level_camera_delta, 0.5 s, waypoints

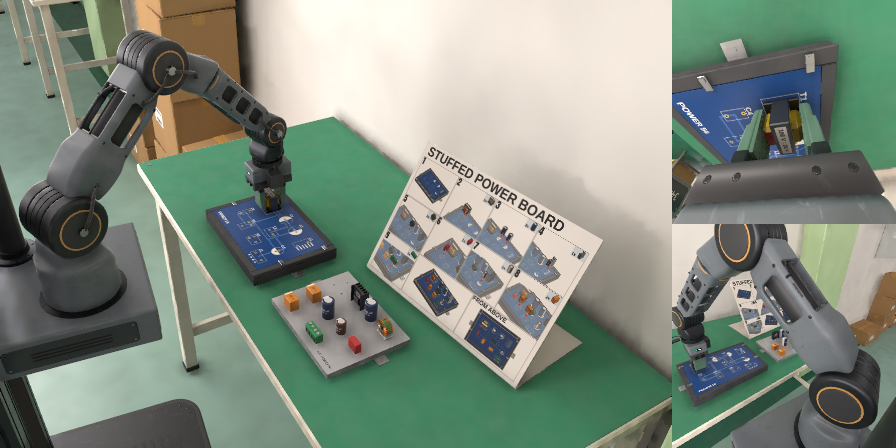R -145 850 1300, 1 100 1, 87 -1 50, 38. Base. Camera 1703, 1 58 82, 100 -1 0

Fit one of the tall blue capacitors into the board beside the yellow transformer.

R500498500500500500511 B500500500
